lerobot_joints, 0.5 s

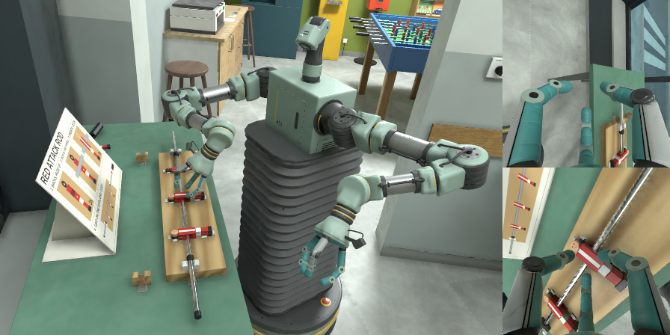R joints 81 17 -92 121 105 -137 -7, 473 -58 900, 49 -18 -85, -80 30 -53, 41, tips 0 -28 147, 25 14 147, -25 14 147. L joints 59 105 -75 139 55 -64 -87, 383 503 962, 68 24 -70, 66 23 72, 49, tips 0 32 147, 28 -16 147, -28 -16 147. Torso joints 340. Base. Camera 922 985 1695, -48 -70 -53, -84 54 6
{"right_j1.pos": 81.1, "right_j2.pos": 16.7, "right_j3.pos": -92.5, "right_j4.pos": 121.0, "right_j5.pos": 105.0, "right_j6.pos": -137.3, "right_j7.pos": -7.3, "right_grip.pos": 29, "right_thumb_x.pos": 0.0, "right_thumb_y.pos": -28.4, "right_thumb_z.pos": 146.7, "right_index_x.pos": 25.0, "right_index_y.pos": 14.2, "right_index_z.pos": 146.5, "right_middle_x.pos": -24.7, "right_middle_y.pos": 14.5, "right_middle_z.pos": 147.2, "left_j1.pos": 59.4, "left_j2.pos": 105.4, "left_j3.pos": -74.9, "left_j4.pos": 139.1, "left_j5.pos": 54.6, "left_j6.pos": -63.6, "left_j7.pos": -86.6, "left_grip.pos": 35, "left_thumb_x.pos": 0.0, "left_thumb_y.pos": 32.5, "left_thumb_z.pos": 146.9, "left_index_x.pos": 28.5, "left_index_y.pos": -16.2, "left_index_z.pos": 146.9, "left_middle_x.pos": -28.4, "left_middle_y.pos": -16.1, "left_middle_z.pos": 146.9, "t1.pos": 339.6, "forward.pos": 0.0, "left.pos": 0.0, "turn_left.pos": 0.0}

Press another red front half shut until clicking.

{"right_j1.pos": 79.6, "right_j2.pos": 17.6, "right_j3.pos": -91.8, "right_j4.pos": 120.5, "right_j5.pos": 102.1, "right_j6.pos": -137.5, "right_j7.pos": -10.0, "right_grip.pos": 17, "right_thumb_x.pos": 0.0, "right_thumb_y.pos": -18.7, "right_thumb_z.pos": 146.7, "right_index_x.pos": 17.6, "right_index_y.pos": 10.4, "right_index_z.pos": 146.5, "right_middle_x.pos": -16.1, "right_middle_y.pos": 9.2, "right_middle_z.pos": 146.8, "left_j1.pos": 59.4, "left_j2.pos": 105.4, "left_j3.pos": -74.9, "left_j4.pos": 139.1, "left_j5.pos": 54.6, "left_j6.pos": -63.6, "left_j7.pos": -86.6, "left_grip.pos": 35, "left_thumb_x.pos": 0.0, "left_thumb_y.pos": 32.7, "left_thumb_z.pos": 146.9, "left_index_x.pos": 29.1, "left_index_y.pos": -16.6, "left_index_z.pos": 146.6, "left_middle_x.pos": -28.9, "left_middle_y.pos": -16.6, "left_middle_z.pos": 146.5, "t1.pos": 339.6, "forward.pos": 0.0, "left.pos": 0.1, "turn_left.pos": 0.0}
